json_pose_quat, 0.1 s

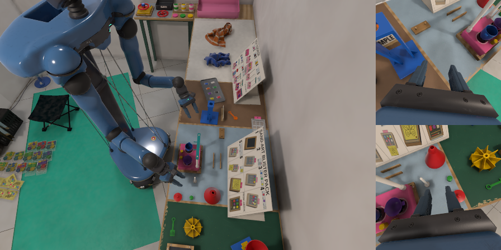R 593 -326 108, 64 3 -77, 5 -100 0, 36. L 503 117 104, 55 -34 -77, -53 -85 0, 54. Base. Camera 779 -629 1191, -21 50 -84, 94 35 -3
{"right": {"position": [0.593, -0.326, 0.108], "rotation": [0.009, -0.940, -0.022, -0.340], "gripper": 0.036}, "left": {"position": [0.503, 0.117, 0.104], "rotation": [0.094, 0.904, -0.257, 0.329], "gripper": 0.054}, "base": [0.000, 0.000, 0.000]}

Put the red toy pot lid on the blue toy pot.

{"right": {"position": [0.597, -0.365, 0.085], "rotation": [-0.004, -0.940, 0.011, -0.340]}}
